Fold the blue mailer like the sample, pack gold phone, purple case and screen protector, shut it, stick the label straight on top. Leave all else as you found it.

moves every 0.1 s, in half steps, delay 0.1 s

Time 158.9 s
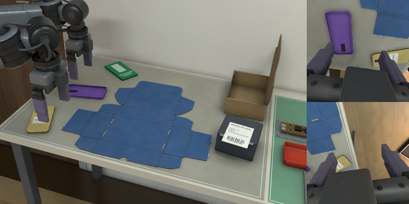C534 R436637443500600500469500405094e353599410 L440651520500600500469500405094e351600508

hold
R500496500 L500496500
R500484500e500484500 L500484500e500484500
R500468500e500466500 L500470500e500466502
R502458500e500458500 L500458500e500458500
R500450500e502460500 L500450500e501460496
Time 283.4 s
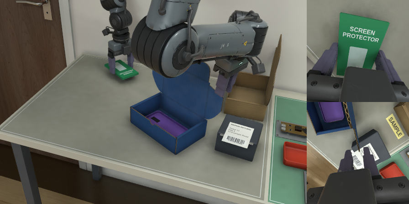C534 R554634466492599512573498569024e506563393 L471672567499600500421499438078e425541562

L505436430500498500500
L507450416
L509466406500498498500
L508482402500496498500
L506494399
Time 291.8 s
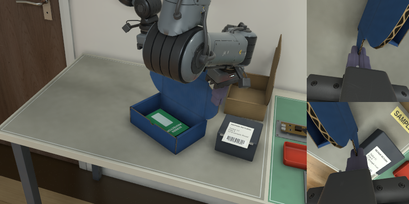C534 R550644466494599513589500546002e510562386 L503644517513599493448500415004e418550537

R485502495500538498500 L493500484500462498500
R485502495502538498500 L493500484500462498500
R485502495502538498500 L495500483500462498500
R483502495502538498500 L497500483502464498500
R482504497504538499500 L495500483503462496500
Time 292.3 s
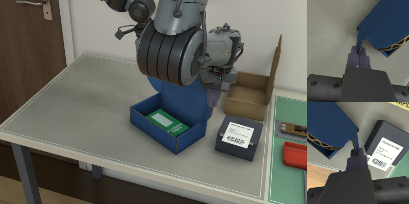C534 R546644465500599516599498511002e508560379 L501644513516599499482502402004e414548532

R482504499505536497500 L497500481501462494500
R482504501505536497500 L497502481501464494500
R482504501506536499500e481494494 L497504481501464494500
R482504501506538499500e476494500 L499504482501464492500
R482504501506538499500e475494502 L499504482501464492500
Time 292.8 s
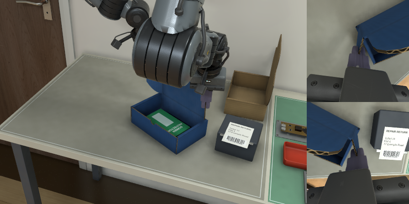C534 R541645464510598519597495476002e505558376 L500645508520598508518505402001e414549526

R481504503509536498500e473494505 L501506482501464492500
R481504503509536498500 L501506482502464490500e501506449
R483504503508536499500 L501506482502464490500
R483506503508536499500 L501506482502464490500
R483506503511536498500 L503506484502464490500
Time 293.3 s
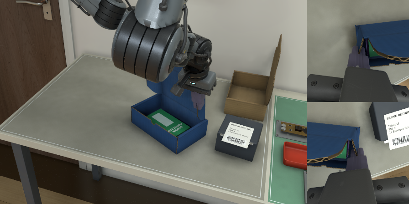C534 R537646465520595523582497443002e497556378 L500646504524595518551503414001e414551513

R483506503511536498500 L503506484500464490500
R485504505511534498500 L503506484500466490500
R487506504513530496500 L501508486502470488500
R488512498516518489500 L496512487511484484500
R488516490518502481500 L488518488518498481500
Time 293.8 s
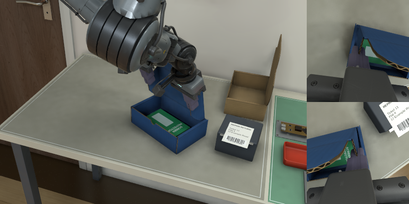C534 R533648466531591528563502423002e488553380 L501648500530591529573498431001e416551502

R487520483518494477500 L484520487522504480500
R489520484519494475500 L484522489524506480500
R488522486519494473500 L485524491524506480500
R492522488519494473500 L487524494526506480500
R494516491514496480500 L491518494519506485500
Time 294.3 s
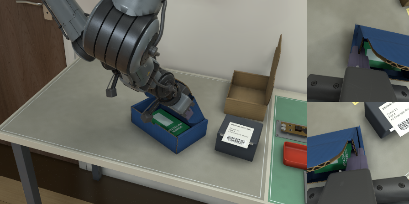C534 R529654461549574546568500427002e489551374 L497654497549574546568500427001e419551497

R497510493506496489500 L495510495510504492500
R500504500503498494500 L498506500505500497500
R500500500
L500500500
hold
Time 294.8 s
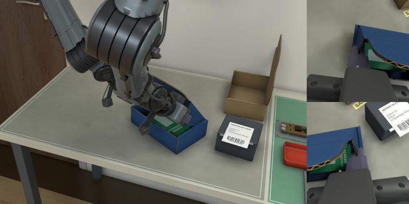C534 R529655461552570549569499428002e489551375 L496655496553570549567501426001e421552495

hold
hold
R500500500500500500514
hold
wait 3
R500500500
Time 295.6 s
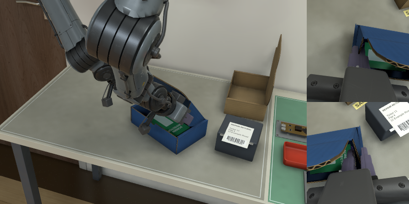C534 R529655461552570549569499428016e489551375 L496655496553570549567501426001e421552495

R496494497
R490482490
R477468480498496500540
R467454470492490501540
R462448465484484501540
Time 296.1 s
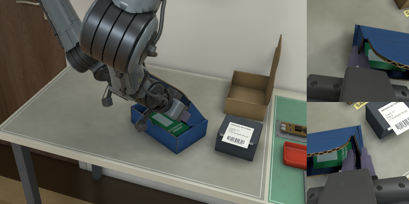C534 R524648457550571549572497431016e487547368 L496655496553570549567501426001e421552495

R464450465480480500540
R467454470478476500540
R470456474475476502540
R479456492475476502540
R492460521477476502537
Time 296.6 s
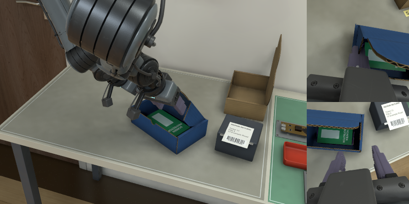C534 R516635449539582542586485451072e487538356 L496655496553570549567501426001e421552495

R504460547478476500500
R513460563476476500500
R516460570475476502500
R515460574475476502500
R511466565480478500500
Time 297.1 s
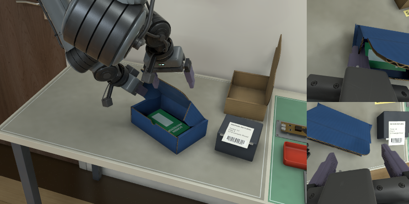C534 R518623466530591530594477476094e482546372 L496655496552570549567501426001e421552495

R507476548486486501500
R506488523492492501500
R502496511
R500500500
hold
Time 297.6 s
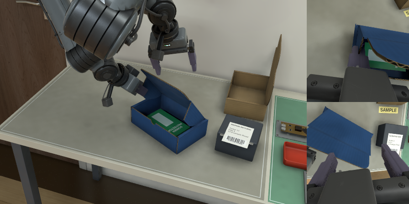C534 R519620473527593526596476485094e480549383 L496655496552570549567501426001e421552495

hold
R504510501
R506520503
R504524503
R502520500 L500500500500500500514
R500512498
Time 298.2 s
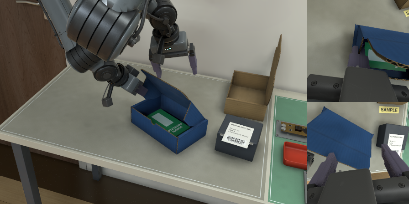C534 R520624473527593526596476485094e481550383 L496655496552570549567501426001e421552495

hold
hold
L498498500
L491488492
L484476487
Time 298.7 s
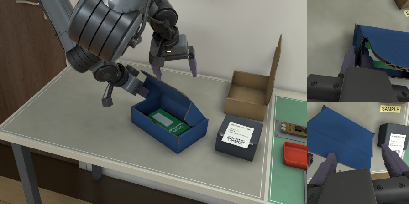C534 R520625473527593526596477485094e481550383 L496654496552570549567501426015e420552495

L478472486500498500500
L473472493
L460482517e469484527
L447492545500500500484
L459498556497504504500
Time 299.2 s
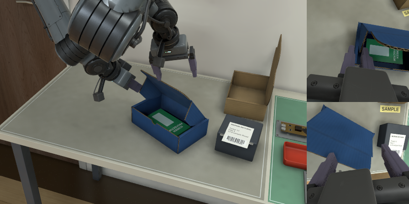C534 R520625473527593526596477485094e482550383 L487648497552570549568501427015e412547500

L485502550492508509500
L516508546489514516500
L536512545484520521500
L545512545482522523500
L545512543482522523500
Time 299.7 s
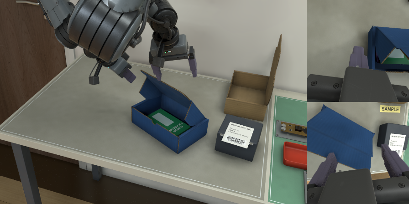C534 R520625473527593526596476485094e482550383 L488650510547581535558502419000e408545519

L545512543484522523500
L545510543484522523500
L548512537482524523500
L550514529482524521500
L554516516484526519500
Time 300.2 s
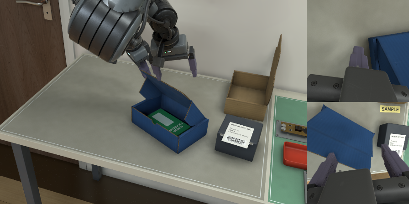C534 R520625473527593526596476485094e482550383 L501653522532594512539498408000e416548537

L559520501485528518500e562534519
L566522484483530515500
L568524472483530513500
L571524466484532511500
L570524464484532511500
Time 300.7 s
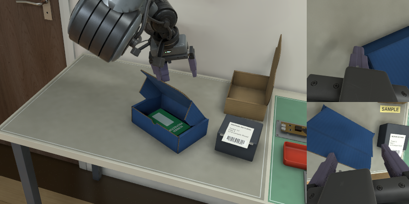C534 R520625473527593526596476485094e481550383 L519659519518598491513489401000e437559537

L566528453486530512500
L558532437486528510500
L540532428491522506500
L520528426495514503500
R500502500 L498520443498508500500
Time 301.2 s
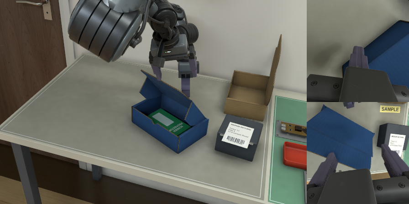C534 R520625473527593526596476485094e481550383 L534668503506597477490478403000e460565530

L490510468
L488504488500500500500
hold
L498500498
hold
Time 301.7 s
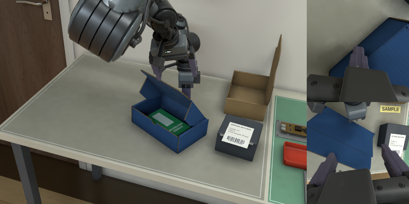C534 R520625473526593526596477485094e482550383 L533670497506597477487477403000e460566528

hold
R500508500
R500514498500498498500
R497520495
R495526493 L496500497
R495526493501502496500 L495502495
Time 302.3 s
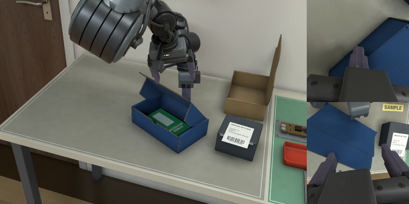C534 R518628472525593526597478487094e482550381 L533670498506597477487478403000e459565528

R499524496
R502526498
R504532499
R506536499
R508536501
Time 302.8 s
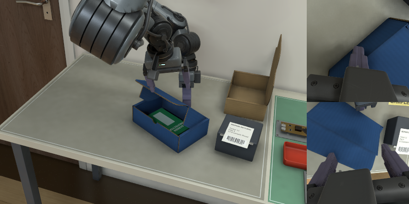C534 R515635469524594525597479487094e483550379 L533670498507597477488478403000e460565529

R509536504
R508534503
R506526503
R506520503500500498500
R505518505493496503500
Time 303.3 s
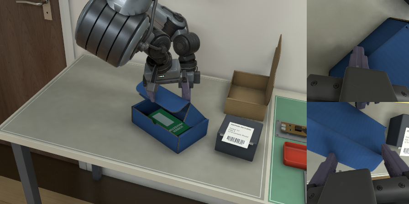C534 R516642469525593525596477487094e485552381 L533670497506597477487478403000e459566528

R505520505486490508500 L495502495
R504524511481484513500
R505528515479480516500
R506528511479480516500
R506530511481480515500 L496500497
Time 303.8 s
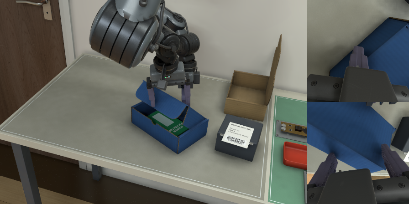C534 R516648471510599511599489505094e490557390 L532670497506597477487478403000e459566528

R506534511483480513500
R510538514484480511500
R511538516488482508500
R513534517495488503500
R507530507508494489500
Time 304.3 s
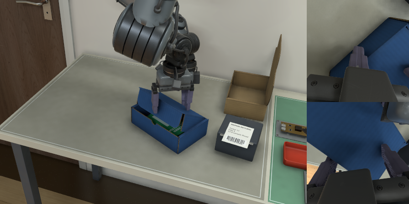C534 R518658474499600499597501523094e497562401 L532670497506597477487478403000e459565528

R500528500520498479500
R493522493520500479500
R495514493515500484500
R498508498510502492500
R500504500
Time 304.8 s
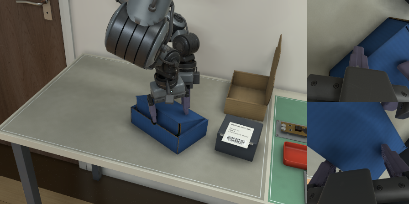C534 R517662473514598513596483523094e493559395 L532670497506597476487477403000e459566528

hold
hold
R500504498499496504500
R499506494497488506500
R498510489494484509500
R498512489492482513500
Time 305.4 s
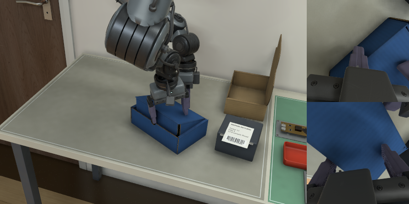C534 R517663472511599512595486529094e495560394 L532670497506597476487477403000e459565528

R498510491489482516500
R497510493487486518500
R499510494486490520500
R497508495486490520500
R496508497489494514500
